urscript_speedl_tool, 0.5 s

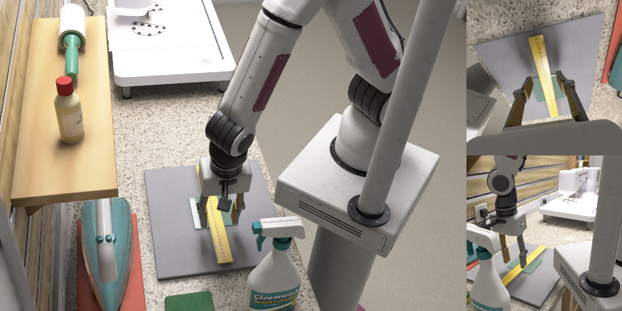R 29 908 824, -3 99 14, -98 0 -20, 58. Camera 1719, 4 66 75, 100 -6 0

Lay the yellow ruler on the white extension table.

speedl(in_tool([0.005, 0.000, 0.029, 0.00, 0.00, 0.00]), a=5)
rq_move(152)
